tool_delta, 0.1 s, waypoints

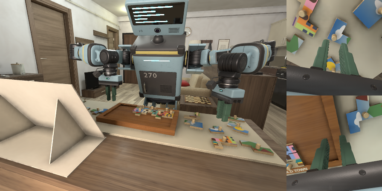R -163 206 687, 0 100 -1, -95 1 32, 21. L 316 218 500, -1 100 -1, -13 1 99, 21. Base. Camera 296, 0 26 96, 100 -2 0

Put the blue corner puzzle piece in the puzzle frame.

R505561502499500492500 L501499501500499501500 B500500500
